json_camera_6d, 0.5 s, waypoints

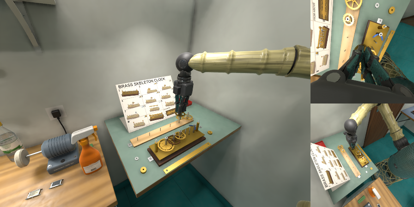R 134 28 637, 0 89 45, 53 38 -76, 6. Base. Camera 1350, 0 -89 -46
{"arm": {"position": [0.134, 0.028, 0.637], "rotation": [0.850, -0.242, 0.468, 0.527, 0.385, -0.758], "gripper": 0.006}, "base": [0.000, 0.000, 0.000]}

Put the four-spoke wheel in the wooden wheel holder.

{"arm": {"position": [0.099, 0.010, 0.701], "rotation": [0.850, -0.243, 0.468, 0.527, 0.391, -0.754], "gripper": 0.000}, "base": [0.000, 0.000, 0.000]}
